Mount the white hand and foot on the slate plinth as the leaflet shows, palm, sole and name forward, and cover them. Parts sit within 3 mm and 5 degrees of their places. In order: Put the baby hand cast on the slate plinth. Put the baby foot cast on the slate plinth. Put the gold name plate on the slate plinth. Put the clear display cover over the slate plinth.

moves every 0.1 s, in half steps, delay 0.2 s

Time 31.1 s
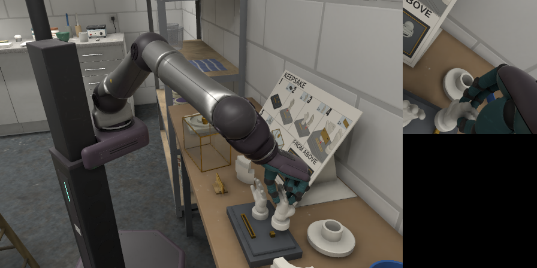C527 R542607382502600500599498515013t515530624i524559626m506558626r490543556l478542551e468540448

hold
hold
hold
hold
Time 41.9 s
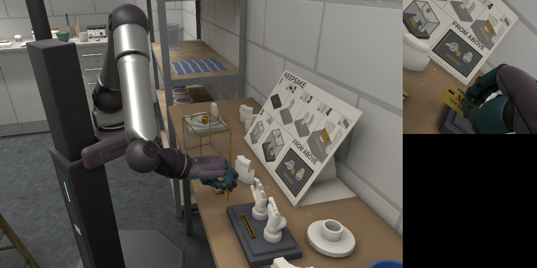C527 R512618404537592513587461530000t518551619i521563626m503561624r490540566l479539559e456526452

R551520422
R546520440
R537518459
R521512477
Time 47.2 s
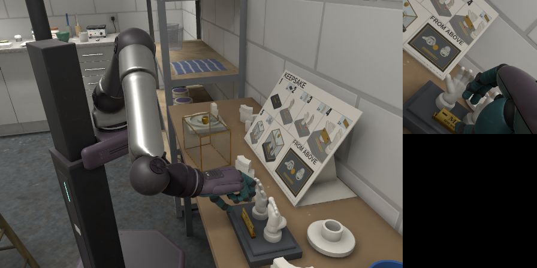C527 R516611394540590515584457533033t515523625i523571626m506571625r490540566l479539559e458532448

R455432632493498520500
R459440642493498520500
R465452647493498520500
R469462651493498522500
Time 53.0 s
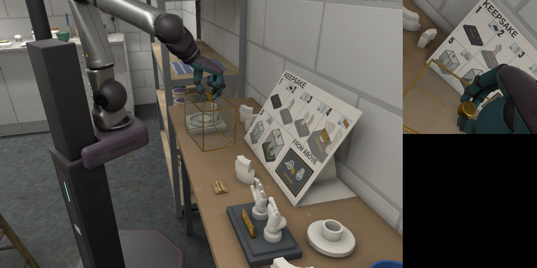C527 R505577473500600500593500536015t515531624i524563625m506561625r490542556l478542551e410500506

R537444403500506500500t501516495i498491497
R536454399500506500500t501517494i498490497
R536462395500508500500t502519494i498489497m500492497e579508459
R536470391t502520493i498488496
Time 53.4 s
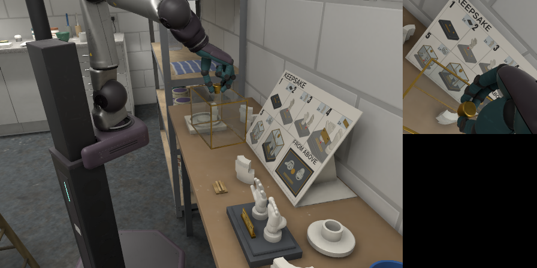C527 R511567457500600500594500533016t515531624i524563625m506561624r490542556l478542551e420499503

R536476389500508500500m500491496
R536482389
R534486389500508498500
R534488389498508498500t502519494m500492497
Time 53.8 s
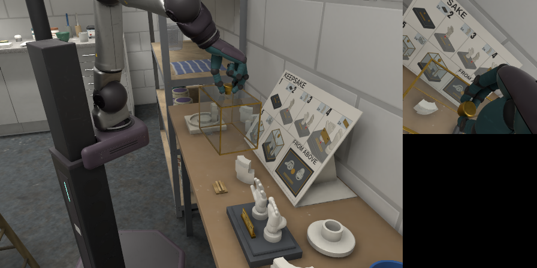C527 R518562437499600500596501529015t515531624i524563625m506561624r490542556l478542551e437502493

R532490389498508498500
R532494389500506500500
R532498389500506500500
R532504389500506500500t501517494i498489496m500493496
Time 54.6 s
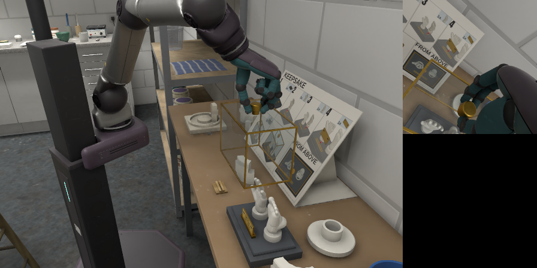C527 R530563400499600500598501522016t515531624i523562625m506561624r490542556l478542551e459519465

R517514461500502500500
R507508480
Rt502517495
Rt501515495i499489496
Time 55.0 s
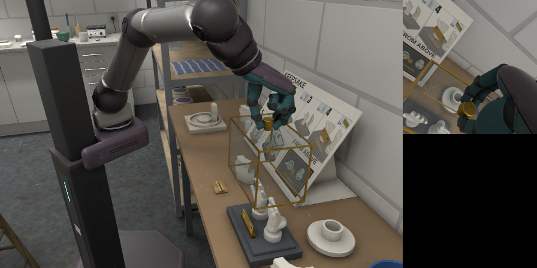C527 R533566391499600500598500521016t515531624i523563626m505561625r490542556l478542551e462526457

Ri499490496m501494497
Rt501514495
R500496502t501514496i498491497
Rt502517495
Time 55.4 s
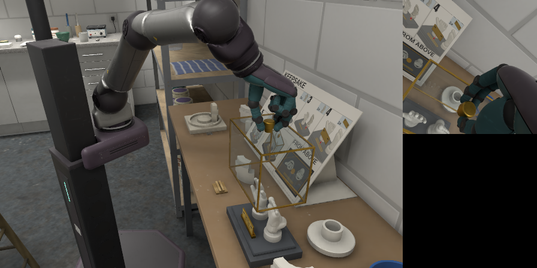C527 R533566391499600500598500521016t515531624i524562625m506561625r490542556l478542551e463527456

R498504502500502498500t502521493i498489496m499492497
R496520502500508498500
R494540502500510498500
R496560502t503519493
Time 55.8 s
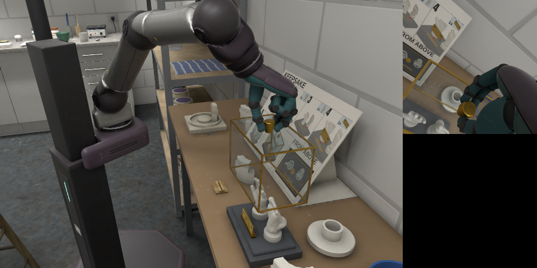C527 R533567391500600500598500520015t514531624i524562625m506561625r490542556l478542551e462527457

R498574502
R498582502
R498582504
R498580504
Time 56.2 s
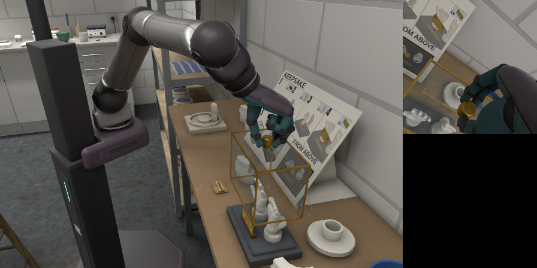C527 R533577391500600500599500516015t515531624i524562625m506561625r490542556l478542551e462525459

R498570502
R498554502
R498536502
hold
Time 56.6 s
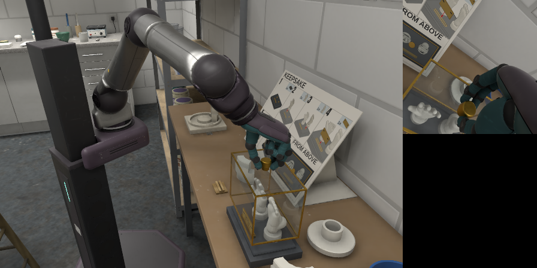C527 R533591391501600500599499516015t515531624i524562625m506561625r490542556l478542551e463526459

hold
hold
Ri497488496m500492496
hold
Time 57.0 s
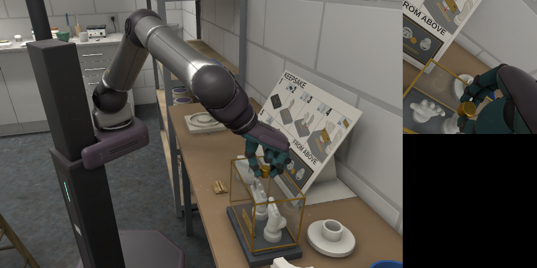C527 R533594391501600500599499516015t515531624i524562625m506561625r490542556l478542551e464527458

hold
Rt502520493i498487495
Rt502521493m500491496
R498494502
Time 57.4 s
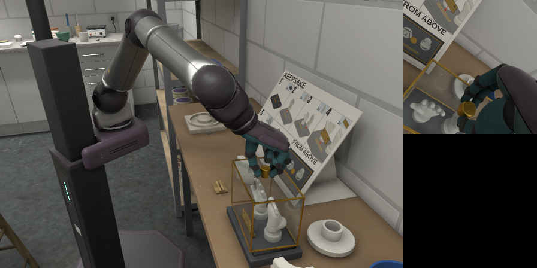C527 R533594391500600500599500516015t515531624i523563625m506560624r490542556l478542551e464527458

hold
hold
R496498502500498500500
R496500502500492498500
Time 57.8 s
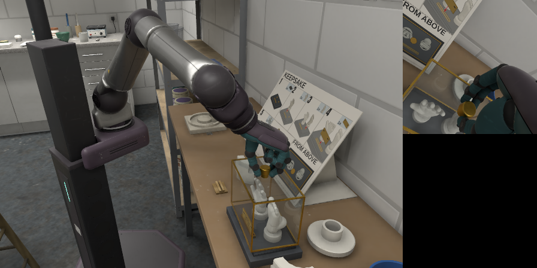C527 R533594391500600500599500516015t515531624i523562625m506560624r490542556l478542551e464526458

R496502502500490498500
hold
R498502500
R498504502
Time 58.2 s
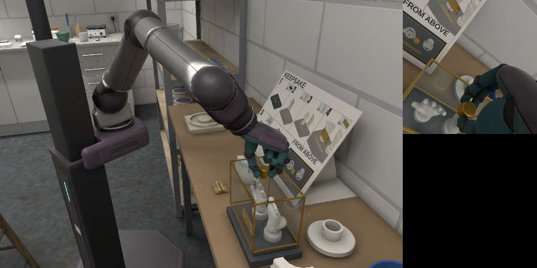C527 R533595391501600500598499520015t515531624i523562625m506560624r490542556l478542551e463527457

R498508502
R498510502t502520494m500492497
R500510502
R500510502
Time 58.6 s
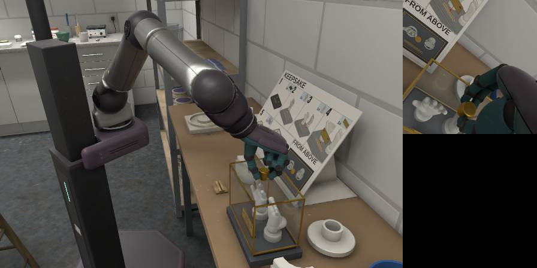C527 R533596391501600500598499521015t515531624i523562625m506560624r490542556l478542551e464528457

R500508502
Rt501518494i498489496m500493497
R498500502t501517495m500494497
Rt501516495i498490497
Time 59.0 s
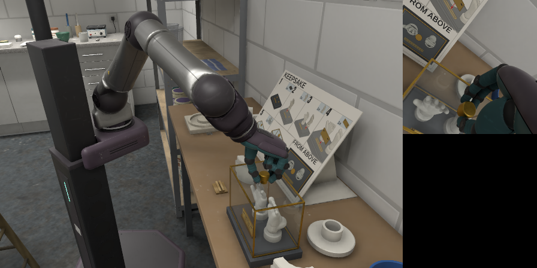C527 R533598391501600500598499521015t515531624i523562625m506560625r490542556l478542551e464528457

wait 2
R498502502t500508498i499494498m500497498
Rt500499500i500499500m500499500
Rt500498500i500502500m500502500
R498500502t500496500i500504500m500504500
Rt500490500i500510500m500511500r500499502l500499501
Rt500490500i500511500m500513500r500497503l500500503
Ri500506500m500509501r500498506l500499503
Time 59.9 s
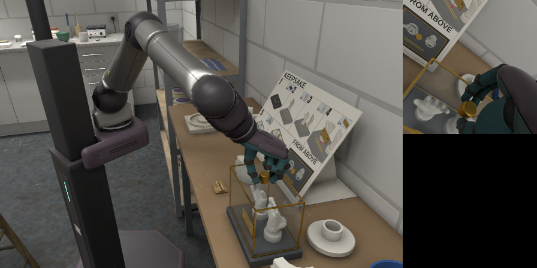C527 R533598391501600500598499521023t515527624i523566625m506564625r490542556l478542551e464528456

Rt500498500m500503501r500499504l501498506
Rr500500503
Rm500499500r500500502l500500503
Rr500500502l500500502
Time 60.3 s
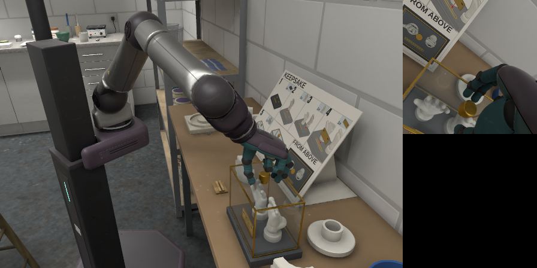C527 R533598391501600500598499521041t515519624i523574626m506575626r490540562l478540556e464528456

Rr500500502
R498490502r500500502
R496474502r500500502
R490452500
R478432497
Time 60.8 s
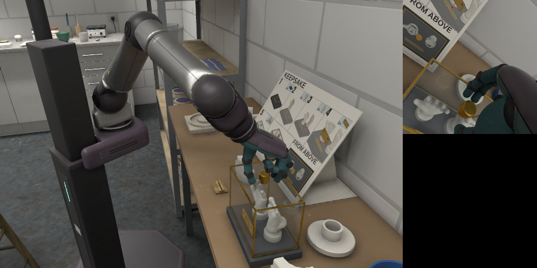C527 R533598391501600500598499521040t515519624i523574626m506575625r490540565l478539559e464528456

R460422493e482478511
R440418490
R427424487
R421430487
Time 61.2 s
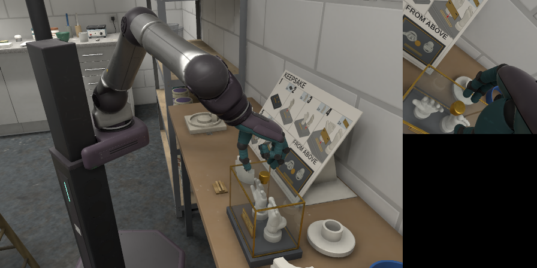C527 R527585390501600500598499521040t515519624i523574626m506575625r490540566l478539559e461524458

R429442486
R444456490
R462470493
hold
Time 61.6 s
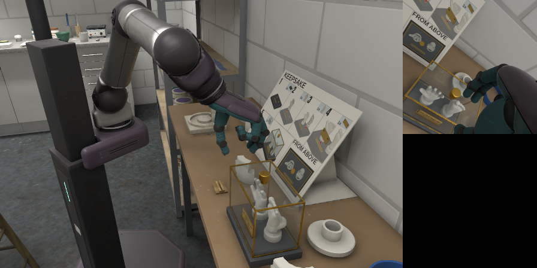C527 R516575387502600500598498521040t515519624i523574626m506575625r490540566l478539559e455520459

hold
hold
hold
hold
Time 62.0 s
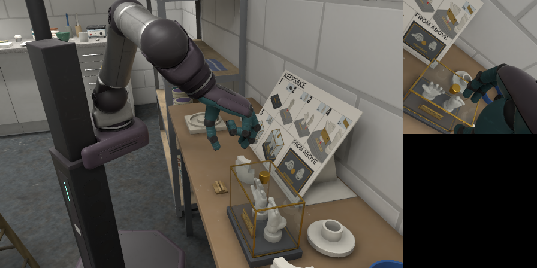C527 R513573387501600500598499521040t515519624i523574626m506575625r490540566l478539559e454520459

hold
hold
hold
hold
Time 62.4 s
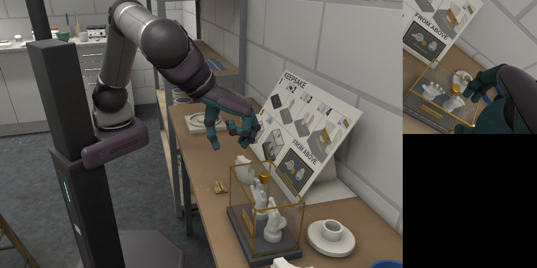C527 R513573387501600500598499521040t515519624i523574626m506575625r490540566l478539559e454520459

hold
hold
hold
hold
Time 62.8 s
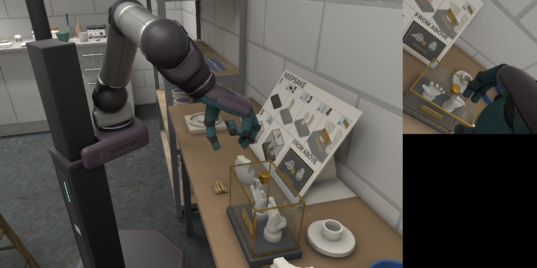C527 R513573387501600500598499521040t515519624i523574626m506575625r490540566l478539559e454520459

done
